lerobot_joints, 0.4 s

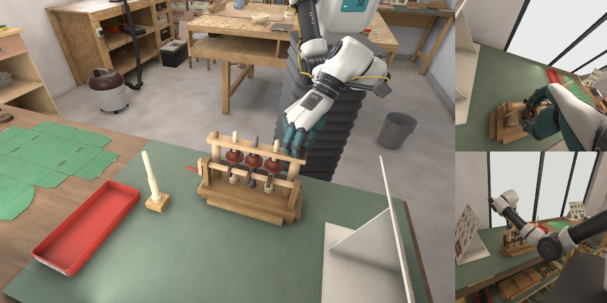R joints 37 -8 79 -38 -93 49, 578 -253 231, 0 0 -100, 57 -82 0, 26, tips 17 27 124, 24 67 125, 6 69 125, -10 40 62, -21 39 56. Torso joints 447. Base. Camera 1037 -431 607, -76 0 -65, -1 100 1
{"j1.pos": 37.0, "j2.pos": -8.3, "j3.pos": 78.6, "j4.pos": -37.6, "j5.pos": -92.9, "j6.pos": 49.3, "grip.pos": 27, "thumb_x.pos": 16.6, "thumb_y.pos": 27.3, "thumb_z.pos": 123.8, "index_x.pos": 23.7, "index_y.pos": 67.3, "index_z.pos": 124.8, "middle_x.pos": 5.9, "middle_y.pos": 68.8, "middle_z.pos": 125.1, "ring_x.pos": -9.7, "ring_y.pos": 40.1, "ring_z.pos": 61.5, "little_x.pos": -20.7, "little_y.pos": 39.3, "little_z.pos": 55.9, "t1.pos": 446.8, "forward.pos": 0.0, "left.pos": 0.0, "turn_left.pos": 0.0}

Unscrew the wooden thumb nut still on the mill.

{"j1.pos": 31.7, "j2.pos": 4.2, "j3.pos": 94.3, "j4.pos": 4.0, "j5.pos": -89.0, "j6.pos": 0.7, "grip.pos": 11, "thumb_x.pos": 16.8, "thumb_y.pos": 50.6, "thumb_z.pos": 115.7, "index_x.pos": 21.7, "index_y.pos": 56.2, "index_z.pos": 121.8, "middle_x.pos": 5.4, "middle_y.pos": 54.6, "middle_z.pos": 119.5, "ring_x.pos": -9.7, "ring_y.pos": 40.5, "ring_z.pos": 57.4, "little_x.pos": -20.9, "little_y.pos": 40.1, "little_z.pos": 52.6, "t1.pos": 446.9, "forward.pos": 0.0, "left.pos": 0.0, "turn_left.pos": 0.0}
